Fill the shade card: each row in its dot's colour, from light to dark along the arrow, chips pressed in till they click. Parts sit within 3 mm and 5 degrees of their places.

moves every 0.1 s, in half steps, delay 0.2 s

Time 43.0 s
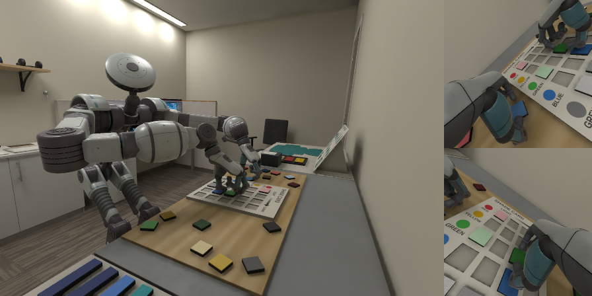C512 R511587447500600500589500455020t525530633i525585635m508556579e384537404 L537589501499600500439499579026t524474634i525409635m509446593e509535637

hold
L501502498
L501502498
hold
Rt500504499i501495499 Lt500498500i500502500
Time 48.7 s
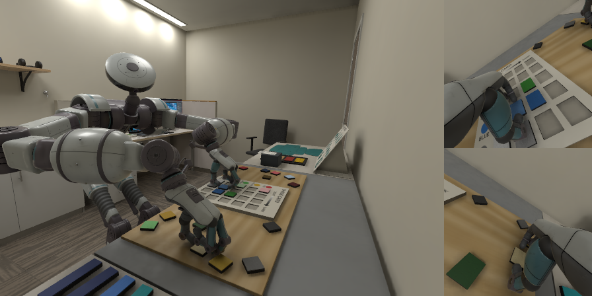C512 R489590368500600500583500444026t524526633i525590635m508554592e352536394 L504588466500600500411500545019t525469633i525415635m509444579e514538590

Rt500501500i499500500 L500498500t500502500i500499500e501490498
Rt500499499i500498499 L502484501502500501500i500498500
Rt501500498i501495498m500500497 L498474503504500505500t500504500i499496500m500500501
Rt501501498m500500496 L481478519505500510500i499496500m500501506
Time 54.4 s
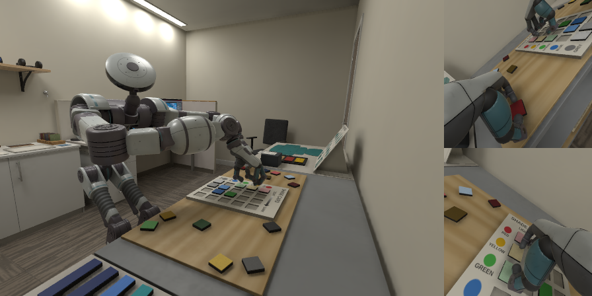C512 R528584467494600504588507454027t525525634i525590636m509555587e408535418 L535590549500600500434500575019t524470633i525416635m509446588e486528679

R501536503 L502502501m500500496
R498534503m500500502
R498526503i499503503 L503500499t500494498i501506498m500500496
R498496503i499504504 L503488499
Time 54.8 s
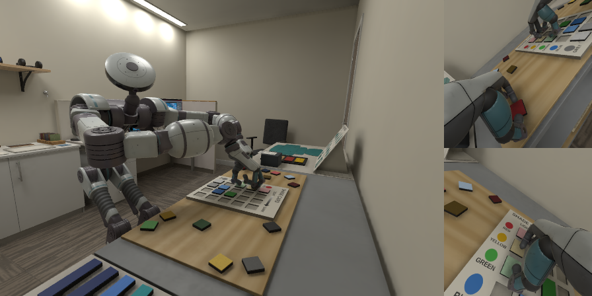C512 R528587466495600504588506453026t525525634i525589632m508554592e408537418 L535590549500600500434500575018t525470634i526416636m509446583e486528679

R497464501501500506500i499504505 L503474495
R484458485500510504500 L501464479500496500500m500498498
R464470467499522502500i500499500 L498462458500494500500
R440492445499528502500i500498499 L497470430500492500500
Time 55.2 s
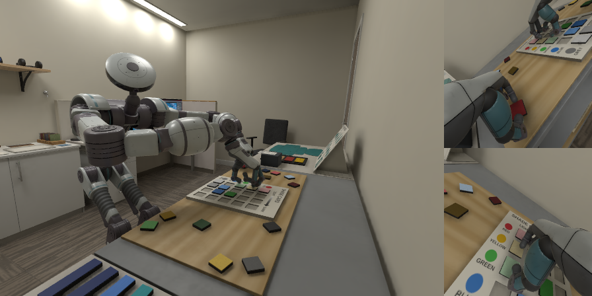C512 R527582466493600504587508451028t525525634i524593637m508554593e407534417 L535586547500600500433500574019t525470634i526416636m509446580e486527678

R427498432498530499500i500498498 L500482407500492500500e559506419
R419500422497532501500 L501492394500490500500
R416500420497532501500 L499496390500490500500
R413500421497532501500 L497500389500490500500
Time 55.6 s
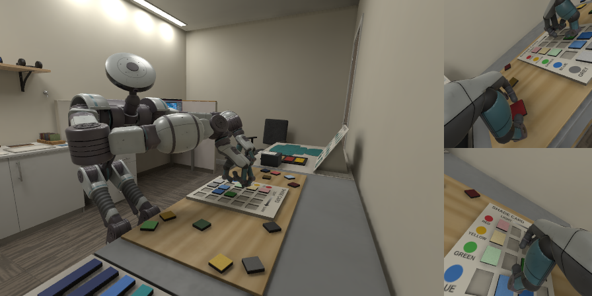C512 R513581453495600504574506433027t525525634i525590635m508554593e395533409 L535581530500600500429500570019t525470634i526416636m509444579e497529663

R413500421497532501500 L497500389501492498500e552512388
R413500421497532501500 L499500390501490498500e546506387
R414500419497532501500 L500500388499490497500e539506387
R414500419497532501500 L499500390498490499500e531510387
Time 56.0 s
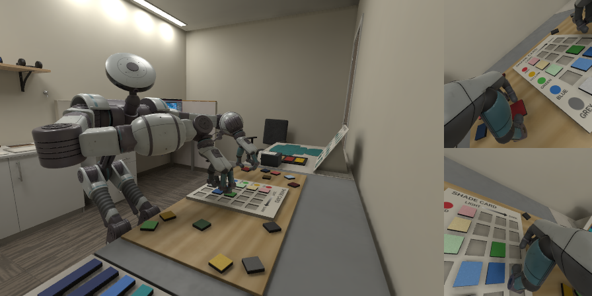C512 R495580436497600503557505418027t525525634i525590635m508554593e379533401 L535581507499600500424499565019t525470634i526416636m509444579e508532640

R413500421497532501500 L499502390498492499500e526508388
R413500421497532501500 L499500390499492497500e521506385
R413500421497532501500 L499500390501490498500e515504379
R414500419497532501500 L497500389501490498500e509504382
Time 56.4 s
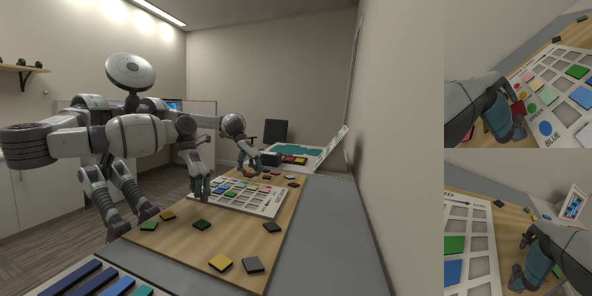C512 R477580419499600502536503407027t525525634i525590635m508554593e362533396 L535581484499600500420500560019t525470634i526416636m509444579e514533616

R414500419497532501500 L499500390499490497500e502502385
R416502423497532501500 L499500390498490499500e496500386
R420504428497532501500 L499500390498490499500e491500388
R433512441497530501500 L499500393499492497500e486498392
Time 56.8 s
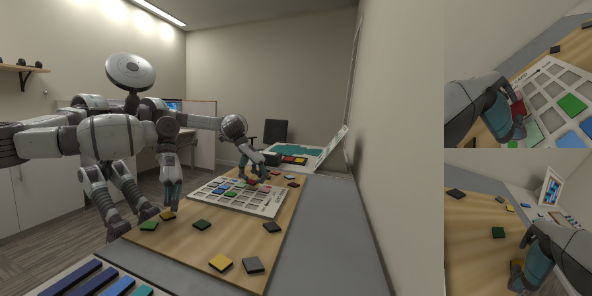C512 R461580404500600501517501401027t525525634i525590635m508554593e349532394 L534581463499600501416499554019t525470634i526416636m509444579e515533597

R452520456497526501500 L500502400499492497500e482498398
R475522477499516502500 L500506417499492497500
R491520492 L501514439498492499500
L502516468
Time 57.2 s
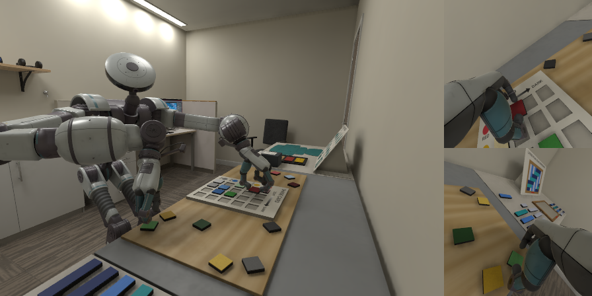C512 R448584393500600500496500400027t525525634i525590635m508554593e337533393 L534581440499600501412499548019t525470634i526416636m509444579e511533569

R502504501 L502518489
hold
hold
L500500500
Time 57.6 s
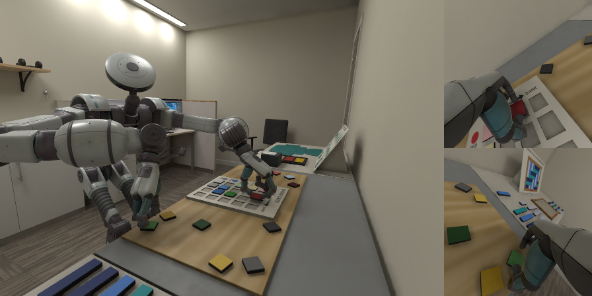C512 R448585393500600500495500400027t525525634i525590635m508554593e337533393 L534584435499600500411499546019t525470634i526416636m509444579e510535564

hold
R500502500 L500502500
R500508500 L500508500500496500500
R498516499 L502514501
R498520499 L501514498
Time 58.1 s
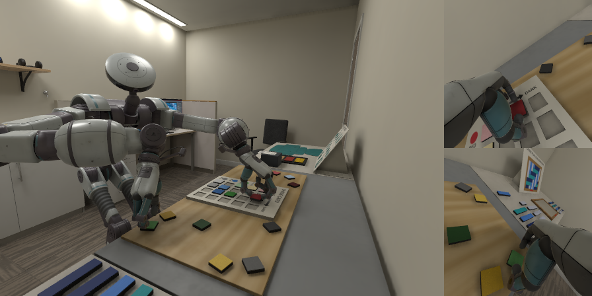C512 R448586393500600500496500400027t525525634i525590635m508554593e337533393 L534585435500600500411500546019t525470634i526416636m509444579e510535564

R498518499 L503510499
R500512500 L500508500
R500508500 L500510500500498500500
hold
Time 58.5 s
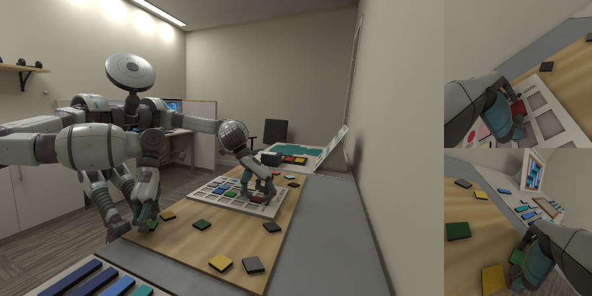C512 R448590392500600500496500400027t525525634i525590635m508554593e337535393 L534587435500600500411500545019t524470634i526416636m509444579e509537564

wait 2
Rt499504499i500497500 Lt500497499i500503499
Rt500508499i501493500 L500504500t499500500i500501500
Rt500510500i501491501 L500502500t500501500i500499500
Rt500501500i500499500m500500499 L500498500
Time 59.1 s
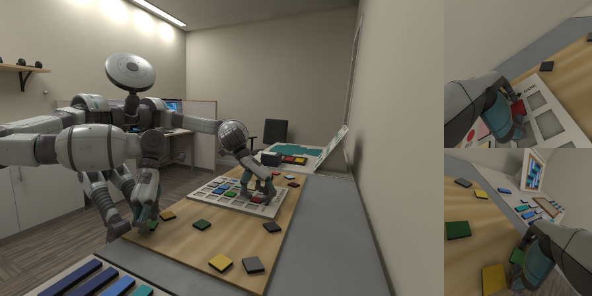C512 R448590392500600500496500400024t524527633i525589635m508554593e337535393 L534588435500600500410500544019t524470634i526416636m509444579e509537564

Rt500501499i500499498m500500497 L502486501502500501500t500502500i500498500e501484498
Rt500502498i500498497m500499496 L499474502504500505500t500502500i500498500m500500501
Rt501504499i501496499m500500496 L480476516505500510500t500505500i499494500m500501506
Rm500500496 L462492530506500513500t500503500i499495500m500502509
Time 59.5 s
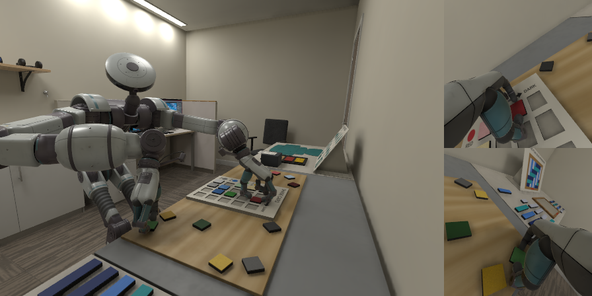C512 R448590392500600500496500400019t524530633i525586634m508554591e337535393 L534586435499600501410499544022t524471634i526414636m509444579e510534563

Rt501505499i501495499m500500496 L471516527m500502509
Rm500500496 L489532510502500504500i500500499m500500507
Ri500495499m500500496 L500540500m500499505e499514502
R501500498m500500496 L500538500e499512502
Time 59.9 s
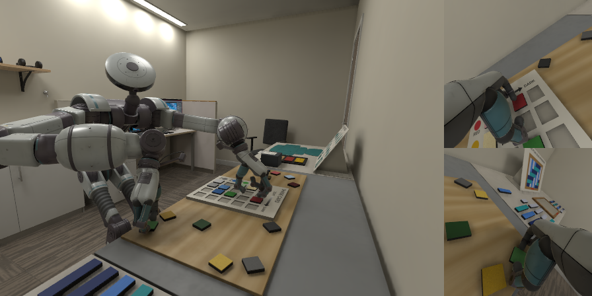C512 R448590393500600500496500400019t525531633i526585635m509554586e337535393 L529586440493600503411492544027t524475634i525409636m509447589e510536566

R501486498t500506498m500500496 L497536501i499498503
R504472500500498500500i501494498m500501497 L497526501
R519466512500488500500 L496496500i499497505
R536468530500476500500 L499466502504502505500i499497506
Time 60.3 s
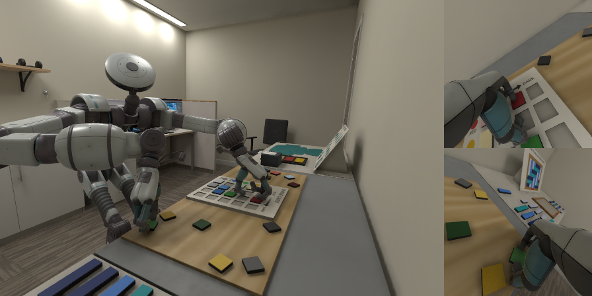C512 R448589393500600500496500400019t525531633i525585635m509554581e337535393 L529588440494600502410494544026t524475634i525411631m509445592e510537567

R556472550500468500500 L517460513503508502500i499497504e506476516
R569478567500466500500 L542468531500512500500i500501500e512480541
R578486578500464500500e564492503 L563488550498516499500i500501498e515492559
R583496581500464500500 L579498562498518499500i500501498e515500569
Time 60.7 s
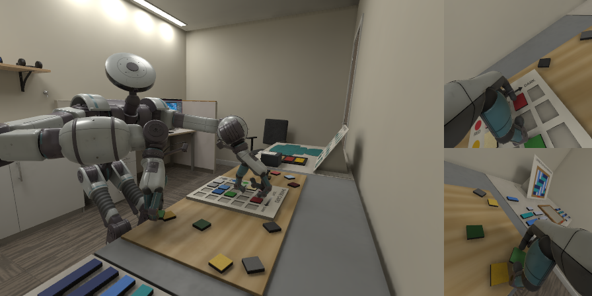C512 R454582398500600500510500401019t524531633i525585635m509555579e340533393 L530583441493600504411492546028t524475634i524408637m509445592e511534568

R586500581501464498500 L589500569497518498500e514502578
R584500580501464498500 L593500571497518498500e511504580
R583500581501464498500 L591502572497520498500e508504574
R583500581501464498500 L593500573497518498500e506504565
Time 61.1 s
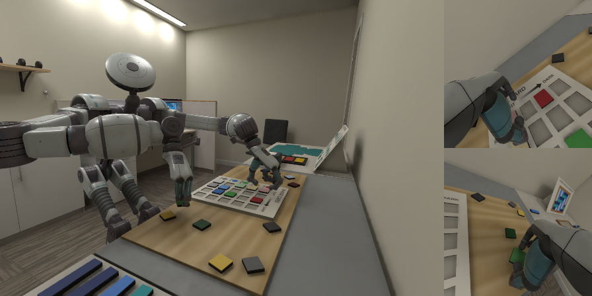C512 R473580417499600500539500408019t524531633i525585635m509555579e359532395 L548581454495600503419494558027t524475634i525409635m509445592e514533585

R583502581501464498500 L594500572497518498500e502504563
R583502581501464498500 L593500571498518496500e502504553
R585500582501464498500 L591500570498518496500e500504545
R584500580501464498500 L586502566497518498500e500506538
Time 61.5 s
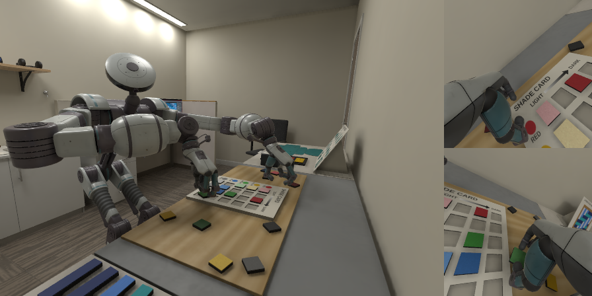C512 R491580434499600499561500421019t524531633i525585635m509555579e375532400 L567581469497600502428497569027t524475634i525409635m509445592e515534598

R583500579501464498500 L572510555497516498500e498508529
R576504574501464498500 L551522542498514496500
R564506560502466497500 L527524522
R546514543502470497500 L511520509498504499500
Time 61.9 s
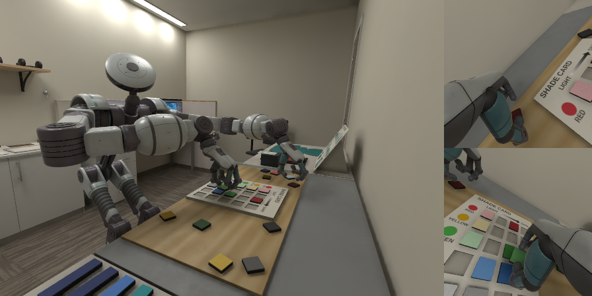C512 R506580449499600499578500437019t524531633i525585635m509555579e387533405 L583582481499600501436499576027t524475634i525409635m509445592e515535603

R525516523502482497500 L500510500
R509518508 L500504500500500500500
L500500500
R498506499
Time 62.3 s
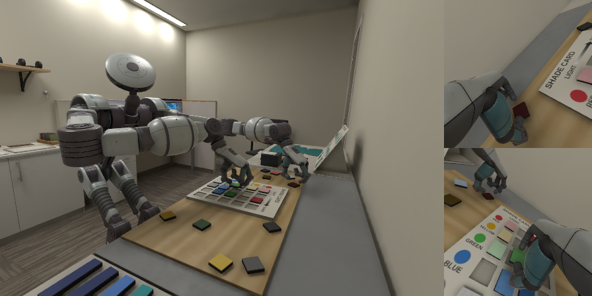C512 R517583459500600499589500454019t524531633i525585635m509555579e395534409 L586586484500600500439500579027t524475634i525409635m509445592e515537605

hold
hold
R500506500 L501508498
R500514500 L501516498
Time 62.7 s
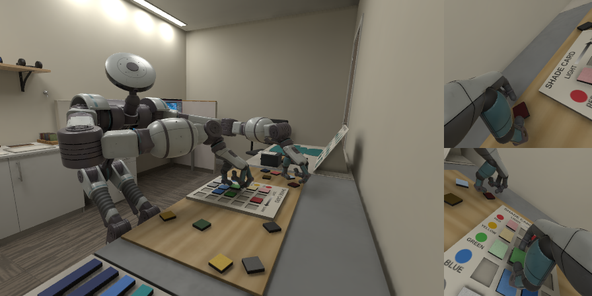C512 R517584459500600500589500454019t524531633i525585635m509555579e395535409 L586586484500600500439500579027t524475634i525409635m509445592e515537604

R500516500 L501520498
R501512498 L500518500
R500508500 L500512500
R500508500 L499508502
